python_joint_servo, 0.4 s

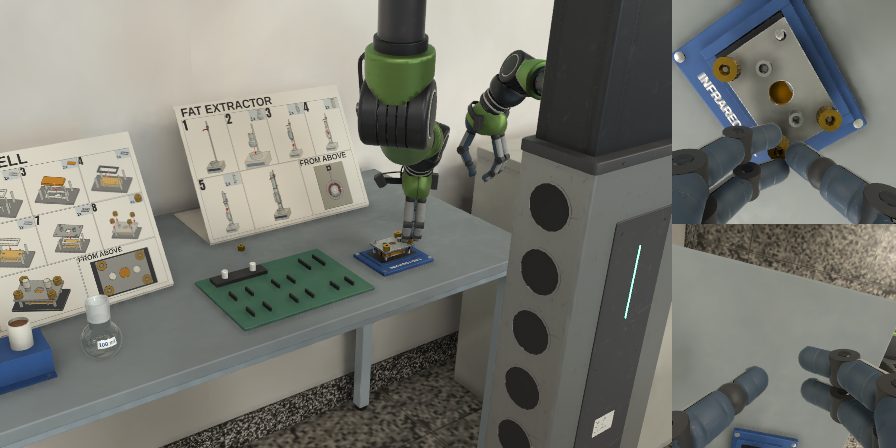R joints 20 -18 106 28 -58 132, 389 -290 142, 0 0 -100, -95 -32 0, 20, tips 0 -19 146, 12 18 146, -12 18 146. L joints -50 -1 75 -16 -37 -159, 364 -78 54, 1 4 -100, 80 -60 -2, 0, tips 0 10 145, 12 -10 147, -12 -3 144. Torso joints 803. Base. Camera -678 854 681, 75 -53 -40, -57 -82 2
right.servo_j([0.357, -0.322, 1.853, 0.495, -1.013, 2.303])
right.gripper.move(0.020)
right.move_thumb(0.000, -0.019, 0.146)
right.move_index(0.012, 0.018, 0.146)
right.move_middle(-0.012, 0.018, 0.146)
left.servo_j([-0.866, -0.026, 1.315, -0.277, -0.640, -2.772])
left.gripper.move(0.000)
left.move_thumb(0.000, 0.010, 0.145)
left.move_index(0.012, -0.010, 0.147)
left.move_middle(-0.012, -0.003, 0.144)
torso.move(0.803)
base.move(0.000, 0.000, 0.000)

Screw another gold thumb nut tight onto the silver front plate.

right.move_thumb(0.000, -0.019, 0.145)
right.move_index(0.012, 0.019, 0.147)
left.servo_j([-0.864, -0.039, 1.353, -0.356, -0.683, -2.582])
left.gripper.move(0.007)
left.move_thumb(0.000, 0.014, 0.145)
left.move_index(0.012, -0.014, 0.147)
left.move_middle(-0.012, -0.008, 0.144)
